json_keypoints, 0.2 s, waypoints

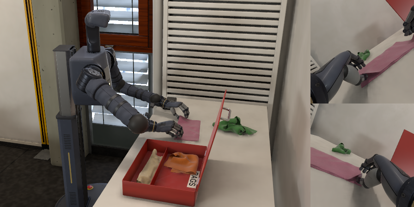R 512 -74 830, 67 16 -73, 74 -13 66, 23, tips 16 27 125, 21 66 126, 4 64 126, -12 64 122, -28 66 110. L 545 155 829, 58 -33 -74, -69 28 -67, 22, tips 15 -28 124, 22 -66 125, 4 -65 125, -13 -63 121, -28 -65 110. Base. Camera 482 -1882 1747, -5 92 -38, 100 6 0
{"right": {"points": [431.5, -92.6, 917.2, 495.6, -71.0, 815.8, 527.7, -76.6, 844.0], "thumb": [15.8, 27.1, 124.9], "index": [20.7, 66.2, 125.6], "middle": [3.8, 64.4, 125.6], "ring": [-12.5, 64.1, 121.5], "little": [-27.9, 65.9, 109.5]}, "left": {"points": [475.3, 194.1, 918.0, 530.5, 160.5, 814.7, 559.8, 148.8, 842.8], "thumb": [14.8, -28.2, 124.0], "index": [21.6, -65.5, 125.3], "middle": [4.0, -65.3, 125.4], "ring": [-12.6, -63.1, 121.2], "little": [-28.3, -65.2, 109.5]}, "base": [0.0, 0.0, 0.000]}

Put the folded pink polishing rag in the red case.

{"right": {"points": [431.4, -92.6, 917.1, 496.5, -71.2, 816.6, 526.5, -76.4, 843.0], "thumb": [15.7, 28.3, 124.8], "index": [20.9, 64.3, 125.2], "middle": [3.8, 64.6, 125.6], "ring": [-12.7, 65.1, 121.7], "little": [-27.9, 67.3, 109.5]}, "left": {"points": [475.3, 194.0, 918.1, 531.0, 160.0, 815.3, 559.2, 148.8, 842.4], "thumb": [15.1, -29.0, 124.2], "index": [21.5, -64.6, 124.9], "middle": [4.2, -64.7, 124.8], "ring": [-12.6, -64.2, 121.3], "little": [-27.3, -66.8, 109.6]}}
